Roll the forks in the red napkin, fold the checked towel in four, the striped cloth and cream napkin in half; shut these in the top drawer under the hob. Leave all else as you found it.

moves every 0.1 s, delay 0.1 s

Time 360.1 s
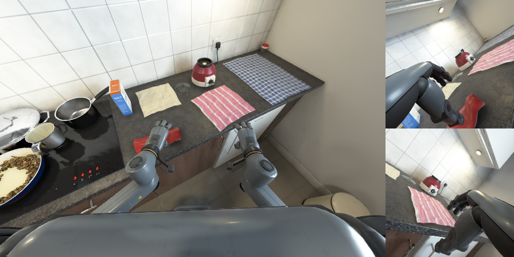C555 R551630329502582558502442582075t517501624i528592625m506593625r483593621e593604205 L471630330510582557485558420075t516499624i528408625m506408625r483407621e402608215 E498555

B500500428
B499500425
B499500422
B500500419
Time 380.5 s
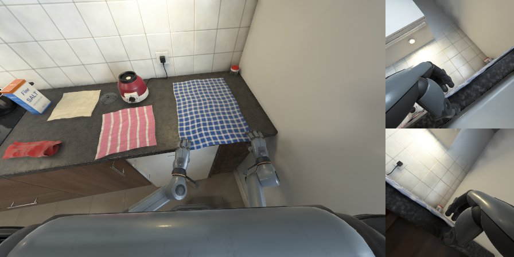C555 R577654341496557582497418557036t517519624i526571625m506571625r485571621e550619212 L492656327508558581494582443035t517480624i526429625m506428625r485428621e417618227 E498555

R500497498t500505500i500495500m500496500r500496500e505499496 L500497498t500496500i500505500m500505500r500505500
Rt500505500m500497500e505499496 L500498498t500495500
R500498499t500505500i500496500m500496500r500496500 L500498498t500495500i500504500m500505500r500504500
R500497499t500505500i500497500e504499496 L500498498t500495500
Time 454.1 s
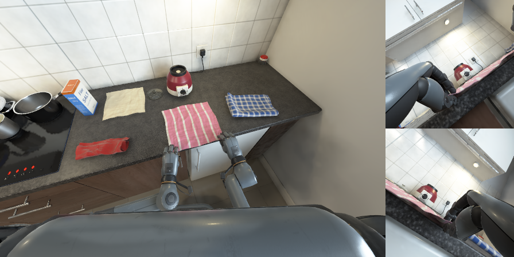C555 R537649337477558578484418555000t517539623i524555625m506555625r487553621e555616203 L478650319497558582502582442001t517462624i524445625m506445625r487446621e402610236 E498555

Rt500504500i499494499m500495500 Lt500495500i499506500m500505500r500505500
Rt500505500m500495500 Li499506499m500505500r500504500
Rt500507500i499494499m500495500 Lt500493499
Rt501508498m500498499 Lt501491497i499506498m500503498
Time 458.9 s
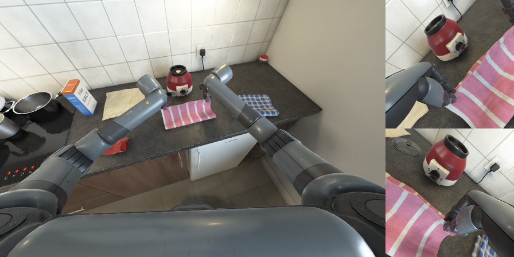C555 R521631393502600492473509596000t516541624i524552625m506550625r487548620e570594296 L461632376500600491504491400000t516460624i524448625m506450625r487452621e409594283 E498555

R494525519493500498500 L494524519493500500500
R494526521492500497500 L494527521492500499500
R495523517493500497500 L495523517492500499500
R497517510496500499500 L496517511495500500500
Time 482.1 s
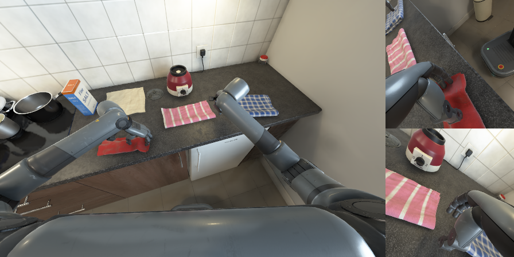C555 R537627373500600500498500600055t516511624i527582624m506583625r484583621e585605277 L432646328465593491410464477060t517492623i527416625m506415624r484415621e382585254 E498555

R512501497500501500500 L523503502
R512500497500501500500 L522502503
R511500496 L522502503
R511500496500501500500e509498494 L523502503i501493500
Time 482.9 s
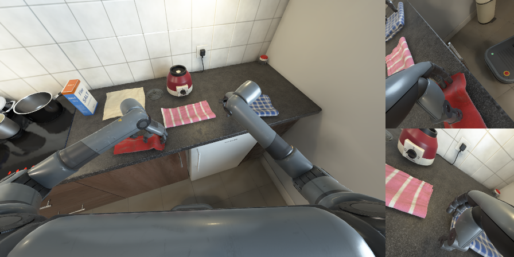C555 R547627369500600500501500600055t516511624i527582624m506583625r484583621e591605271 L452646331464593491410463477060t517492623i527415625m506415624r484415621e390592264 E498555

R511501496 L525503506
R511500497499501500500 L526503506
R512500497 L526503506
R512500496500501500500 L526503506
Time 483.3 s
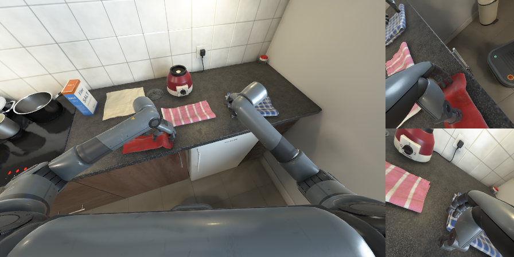C555 R552627367500600500502500600055t516511624i527582624m506583625r484583621e594605267 L464646334464593491410463477060t517492623i527415625m506415624r484415621e398595272 E498555

R512501496 L526503507
R512501496500501500500 L525502506
R511500497 L524503506
R511500497500501500500 L523503507
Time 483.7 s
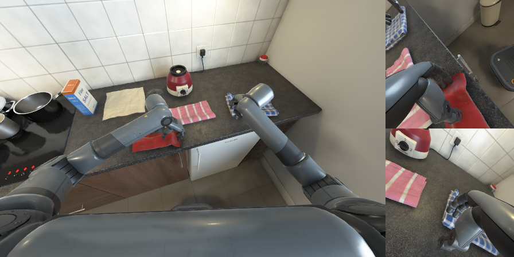C555 R557627365500600500503500600055t516511624i527582624m506583625r484583621e597605263 L475646337464593491410463477060t517492623i527415625m506415624r484415621e405597278 E498555

R511501496 L523503506
R507501498500501500500 L523503506i501494499
L523503506
L523502507i501494500
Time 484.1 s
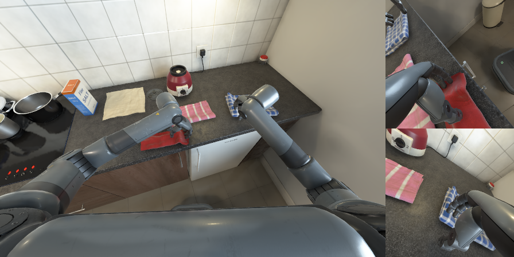C555 R560627364500600500505500600055t516511624i527582624m506583625r484583621e598605261 L483646339464593491410463477060t517492623i527415624m506416624r484415621e411598282 E498555

L522502507
L522502507
L522503506i500495500
L522502506
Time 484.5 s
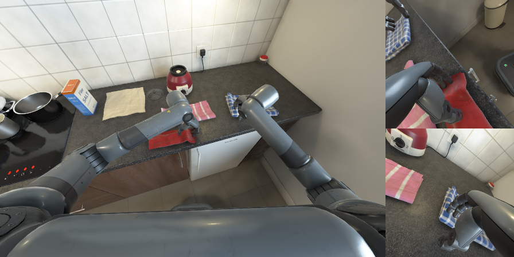C555 R560627364500600500505500600055t516511624i527582624m506583625r484583621e598605262 L494646342464593491410463477060t517492623i527415625m506416624r484415621e421598288 E498555

L520502506
L512503504
L504503502
Li500495500
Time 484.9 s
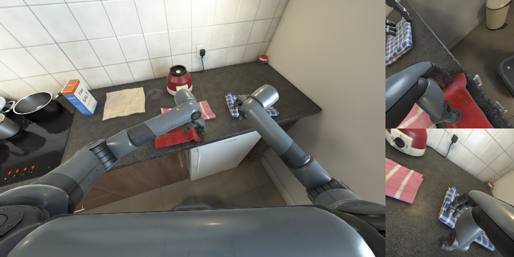C555 R560627364500600500505500600055t516511624i527582624m506583625r484583621e598605261 L499646344464593491410463477060t517492623i527415625m506416624r484415621e425597290 E498555

hold
hold
hold
R501501501 L500502500
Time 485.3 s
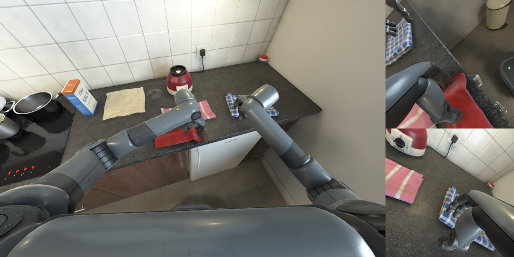C555 R560627364500600500505500600055t516511624i527582624m506583625r484583621e598605262 L500646344464593491410463477060t517492623i527415625m506416624r484415621e426597290 E498555

R501501501
R501501501
hold
hold
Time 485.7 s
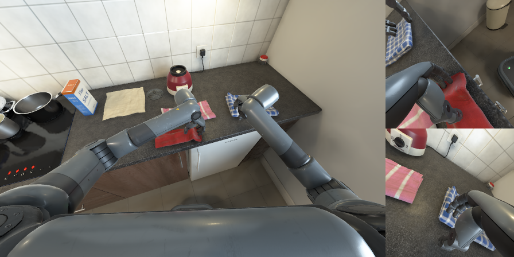C555 R561627364500600500505500600055t516511624i527582624m506583625r484583621e598605261 L500646344464593491410463477060t517492623i527415625m506416624r484415621e426597290 E498555

L500499500
L500495500500500500500
L500490500500500499500
L498485500500499499500i500501500
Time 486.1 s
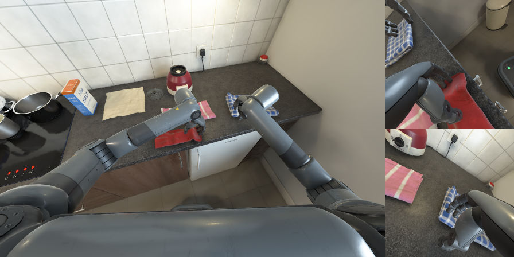C555 R561628364500600500505500600055t516511624i527582624m506583625r484583621e598605261 L499645344465593491410463477062t517492623i527411625m506416624r484415621e425597290 E498555

L493479500501495497500i500504500
L487473501502491495500
L480473501502489495500i500503500
L476476502502488495500
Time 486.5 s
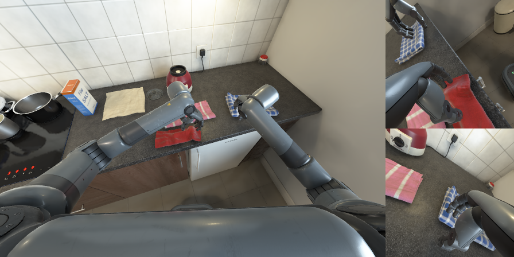C555 R560628364500600500505500600055t516511624i527582624m506583625r484583621e598605261 L496635344471595490410469468060t517492623i527414625m506416624r484415621e421596288 E498555

L478485504502486496500
L480493505503484497500
L481497506503483497500
L481497508504482497500
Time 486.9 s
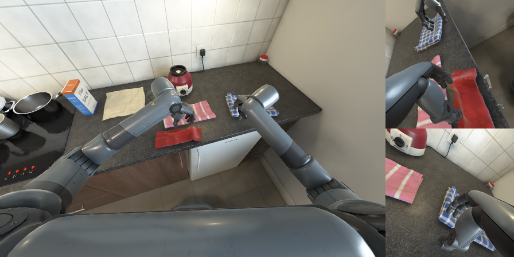C555 R561628364500600500505500600055t516511624i527582624m506583625r484583621e598605261 L486629346479597489418476448060t517492623i527415625m506416624r484415621e413597283 E498555

L481498509504482498500
L480498510504483498500
L480498512504483497500
L481498514504483497500
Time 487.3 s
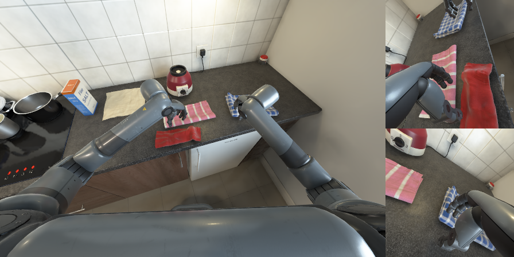C555 R561628364500600500505500600055t516511624i527582624m506583625r484583621e598605261 L478628350486598490435483426060t517492623i527415625m506416624r484415621e409599277 E498555

L481499515504482498500
L481499516504482498500
L481499517504483497500
L480499519504483497500
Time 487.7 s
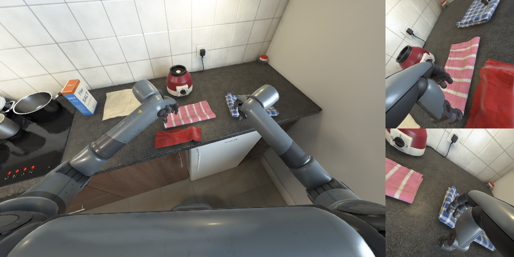C555 R561628364500600500505500600055t516511624i527582624m506583625r484583621e598605261 L470628357493599493456490411060t517492623i527415625m506416624r484415621e407601273 E498555

L480500520504482498500
L481499521504482498500
L481499522504483497500
L482499522504484497500
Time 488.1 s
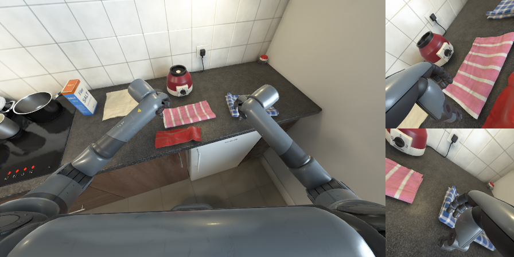C555 R561628364500600500505500600055t516511624i527582624m506583625r484583621e598605261 L462627366498600497482496402060t517492623i527415625m506416624r484415621e408603273 E498555

L489500514503490499500
hold
L500500500
hold
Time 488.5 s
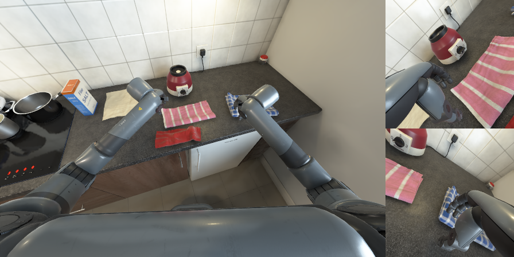C555 R561628364500600500505500600055t516511624i527582624m506583625r484583621e598605261 L458627371500600500494500400060t517492623i527415625m506416624r484415621e410603273 E498555

B500500501
B500500508
B500500523
R499500500 B500500541
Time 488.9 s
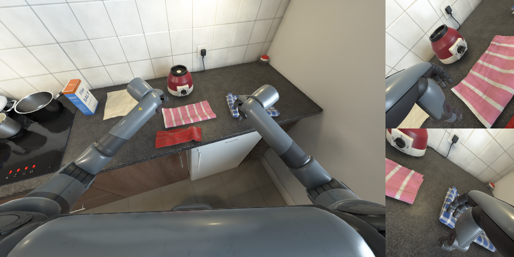C555 R560628364499600500505500600055t516511624i527582624m506583625r484583621e598605260 L458627371500600500493500400060t517492623i527415625m506416624r484415621e410603274 E498555

R497500501 L497500499 B500500555
B500500563
R498499500 B500500568
B500500570
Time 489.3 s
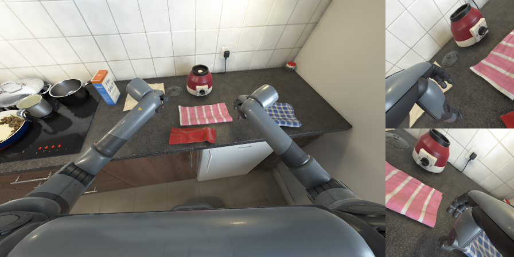C555 R560628364500600500505500600055t516511624i527582624m506583625r484583621e599605259 L457627371500600500493500400060t517492623i527415625m506416624r484415621e411603275 E498555

B500500567
B500500559
B500500548
B500500534
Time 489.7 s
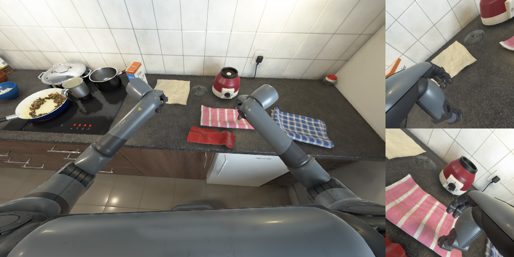C555 R560628364500600500505500600055t516511624i527582624m506583625r484583621e599605260 L457627371500600500493500400060t517492623i527415625m506416624r484415621e411603275 E498555

B500500518
R502500499500500500500 L502499500
R503500499 L503500500
hold
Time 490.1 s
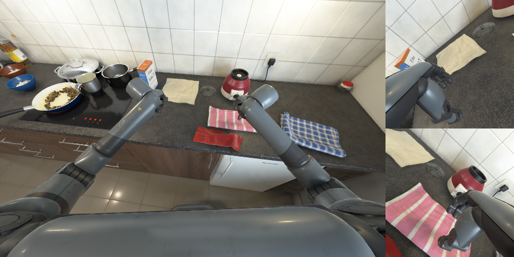C555 R560628364500600500505500600055t516511624i527582624m506583625r484583621e598605262 L458627371500600500493500400060t517492623i527415625m506416624r484415621e410603273 E498555

hold
hold
hold
R478500505500499500500t501498500i500502500m500501500r500501500 L493500507t500501500i500499500m500498500r500498500
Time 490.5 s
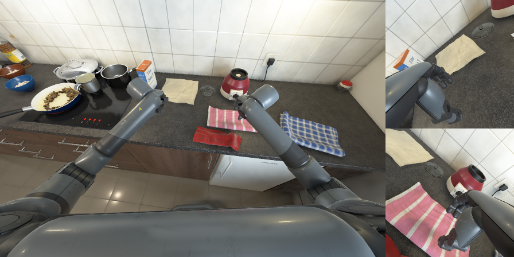C555 R561628364500600500505500600055t516511624i527582624m506583625r484583621e598605261 L458628371500600500493500400060t517492623i527415625m506416624r484415621e410603273 E498555

R457500511m500502500r500502500 L486500514t500502500i500498500m500497500r500497500
R449500514499499500500t500497500i500503500m500503500r500503500 L482502517499499500500t500503500
R451501514499498500500t500498500 L482503517i500498500r500498500
R454501514t500496500i500503500m500503500r500503500 L485503517t500503500i500497500m500498500r500498500
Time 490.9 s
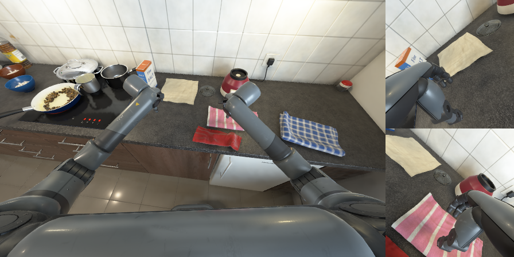C555 R541628369500600499503501600060t517509624i527585624m506585625r484585621e588606272 L451628378500600499494499400064t517494623i527413625m506413624r484412621e410601276 E498555

R458502513500498500500t500498500 L488503516500499500500i500498500
R461502513t500496500i500504500m500504500r500504500 L490503516t500503500i500497500m500497500r500497500
R463503513499498500500t500498500i500502500m500502500r500502500 L491505516
R465503513t500496500i500504500m500504500r500504500 L492505516499500500500t500503500i500497500m500497500r500497500
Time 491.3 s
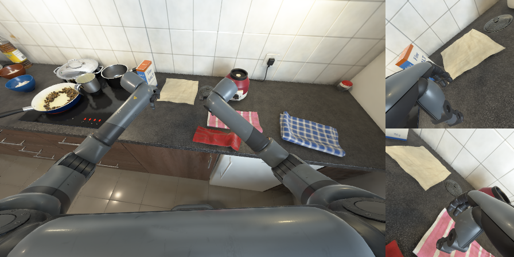C555 R525629375500600498501502600066t517506624i527588624m506588625r484588621e579606280 L447630384500600499495499400069t517496623i527410625m506410624r484410621e410599279 E498555

R467503513500499500500t500498500i500502500m500502500r500502500 L494506516
R469504513500498500500t500496500i500504500m500504500r500504500 L497506516500499500500t500503500i500498500m500497500r500497500
R472504513t500498500i500502500m500502500r500502500 L498506515i500498500
R475504513500499501500t500496500i500504500m500504500r500504500 L500506515500499500500t500503500i500497500m500497500r500497500
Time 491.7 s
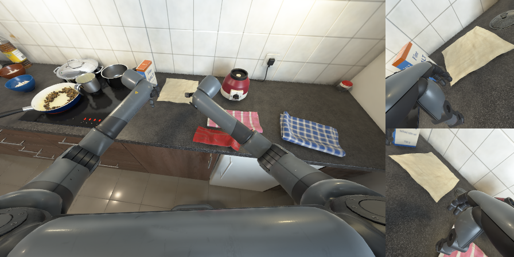C555 R510631382501600497498503600074t517502624i528592624m506592625r483592621e566602290 L444633392500600497496497400076t516500623i528407625m506407624r483407621e414596285 E498555

R477505513500498501500i500502500m500502500r500502500e484490513 L501507515
R480508514t500497500i500503500m500503500r500503500 L503509515499500500500i500498500m500498500r500498500
R483510516500500500500t500498500m500502500 L504510515t500502500i500498500m500498500r500498500
R485514519499500500500t500498500i500502500m500502500r500502500 L505512515
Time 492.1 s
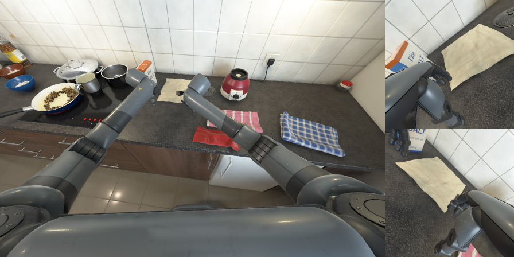C555 R502634387500600496496504600080t516499624i528595624m506595625r483595621e560599294 L445636398500600496496496400080t516502623i528405625m506405624r483404621e418594289 E498555

R487517521t500498500i500502500m500502500r500502500e484482516 L505515516i500498500m500498500r500498500
R490520522500500500500e484481515 L507517516499500500500i500499500
R494519523500500500500 L508516515
R497512514 L506509509
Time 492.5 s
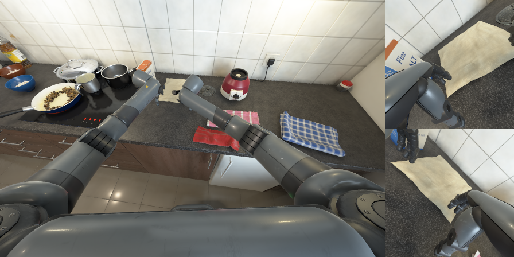C555 R497642397500600495497505600084t516496624i528597624m506597625r483597621e551592300 L448643405500600495496495400084t516503623i528403625m506403624r483402621e425590295 E498555

hold
R500500499 L500499499
hold
hold
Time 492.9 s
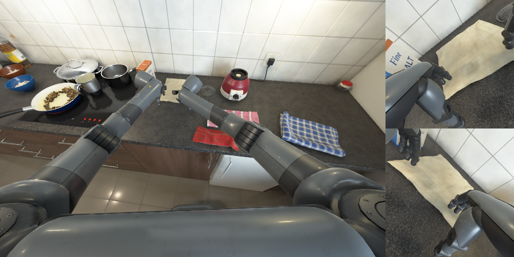C555 R496643399500600495496505600085t516496624i528597624m506597625r483597621e547589302 L449645406500600495496495400084t516503623i528403625m506403624r483402621e429589297 E498555

hold
hold
hold
L500499500
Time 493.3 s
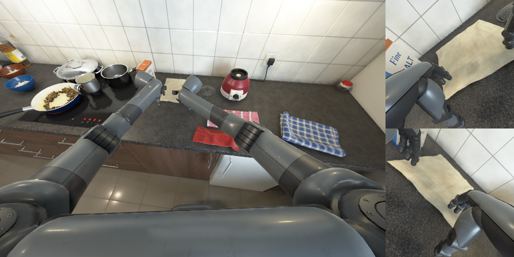C555 R496644399500600495496505600085t516496624i528597624m506597625r483597621e547589301 L449645406500600495496495400084t516503623i528403625m506403624r483402621e429589297 E498555

hold
hold
hold
R501506504 L500506501
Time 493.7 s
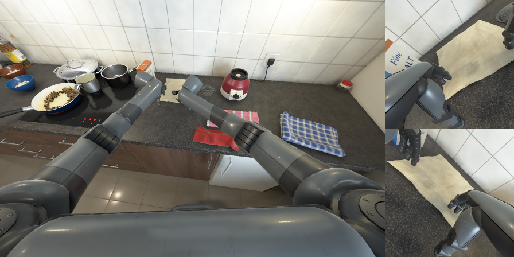C555 R496643399500600495496505600085t516496624i528597624m506597625r483597621e547589301 L449645407500600495496495400084t516503623i528403625m506403624r483402621e429589297 E498555

R501511507 L500512501
R500510505 L500512500
R500506502 L500508500
R500504500 L500504500
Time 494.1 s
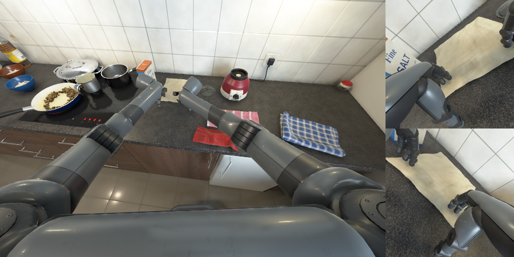C555 R496647401500600495496505600085t516496624i528597624m506597625r483597621e544588302 L449649407500600495496495400084t516503623i528403625m506403624r483402621e431589297 E498555

R500502499 L500502500
Rm500501500
hold
R500502500
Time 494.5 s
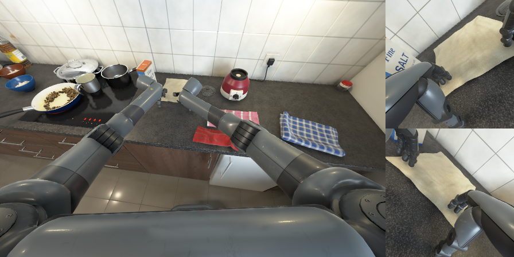C555 R496648401500600495496505600085t516496624i528597624m506598624r483597621e544588302 L449650407500600495496495400084t516503623i528403625m506403624r483402621e431589298 E498555

hold
hold
L500502500
L500503500
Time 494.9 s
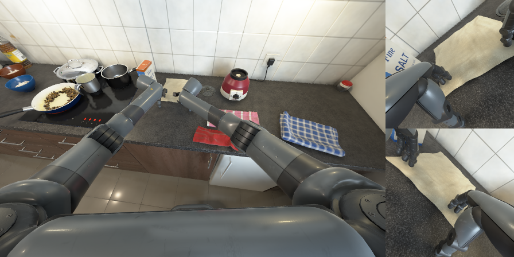C555 R496648401500600496496504600085t516496624i528597624m506597624r483597621e544588302 L449650407500600495496495400084t516503623i528403625m506403624r483402621e431589298 E498555

hold
Lm500499501
Rm500500501
hold
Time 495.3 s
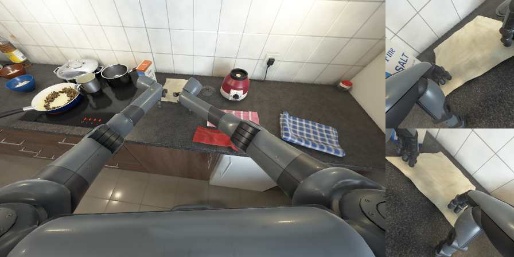C555 R496648401500600496496504600085t516496624i528597624m506598624r483597621e544588302 L449650407500600496496496400084t516503623i528403625m506403624r483402621e431589298 E498555

R500502499 L500503499
R500502496 L499503496
R499502491 L499503491
R499502488 L498503487
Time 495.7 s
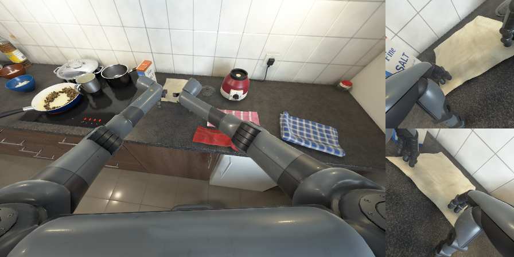C555 R496648400500600496496504600085t516496624i528597624m506599625r483597621e544589302 L449650406500600496496496400085t516504623i528403625m506401625r483402621e430590297 E498555

R499502485 L497503485
R497502483m500498500 L496503482m500503501
R497502481 L496503480
R497502478m500498500 L495503477
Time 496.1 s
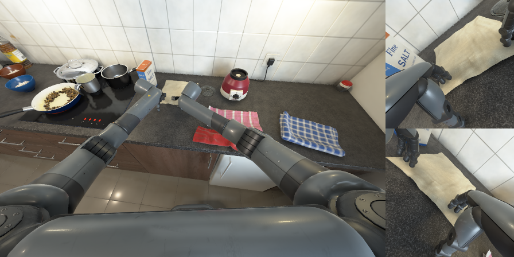C555 R495648394500600496496504600085t516496624i528597624m506599625r483597621e549594299 L448650399500600496496496400085t516504623i528403625m506400625r483402621e424595291 E498555

R496502475m500498500e516510492 L495503475m500503500
R496502473e517509492 L494503473m500504500e481510479
R496502472 L494503471e480509477
R495502471 L494503470
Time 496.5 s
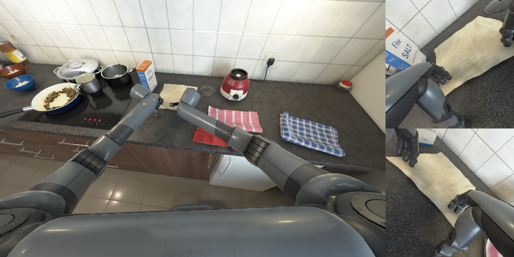C555 R493648381500600496496504600085t516496624i528597624m506598624r483597621e557600293 L445650387500600496496496400084t516504623i528403625m506403624r483402621e414601280 E498555

R494501470 L494503470
R495501471 L494502471
R496501472 L494502472
R496501473 L495502473
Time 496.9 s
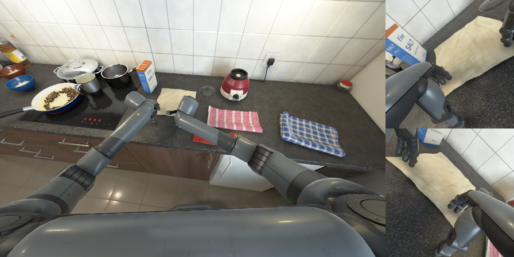C555 R491648370500600496496504600085t516496624i528597624m506597624r483597621e560604289 L443650376500600496496496400084t516504623i528403625m506403624r483402621e410604272 E498555

R496501474m500499501 L495502474
R496501475 L495502474m500501501
R496501475 L494503474
R496502475499501500500e505506491 L495503474
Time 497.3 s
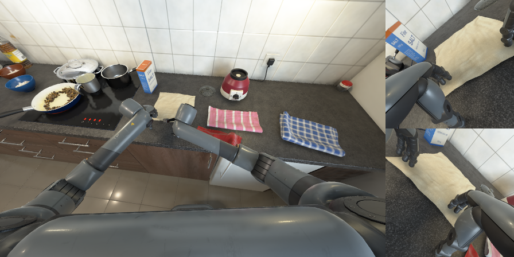C555 R489648359500600496496504600085t516496624i528597624m506598625r483597621e562608283 L441650365500600496496496400084t516504623i528403625m506403625r483402621e405607262 E498555

R496502475 L495503474m500501500
R496502475499500500500 L495503474
R496502475 L495503474
R496501475m500498500 L495502475
